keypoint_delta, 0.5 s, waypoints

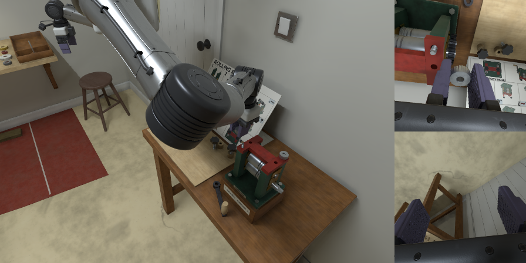R -644 479 1161, 0 100 0, -11 0 99, 94. L 134 494 556, 0 100 0, -57 0 82, 26. Base. Camera 767, 0 67 74, 100 0 0

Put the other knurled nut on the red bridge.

R500500500 L510495462511501477489500523 B500500500
